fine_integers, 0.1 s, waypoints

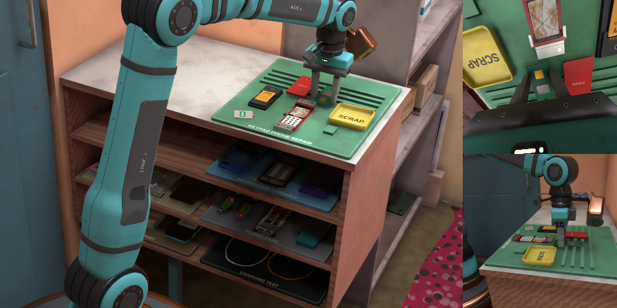R 723 -205 846, 0 0 -100, 1 100 0, 41. Camera -918 -761 1738, 76 37 -53, 46 -89 4
72275,-20503,84627,-94,-31399,-78,4085

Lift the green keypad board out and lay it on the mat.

72309,-20529,84635,-100,-31422,-110,4885
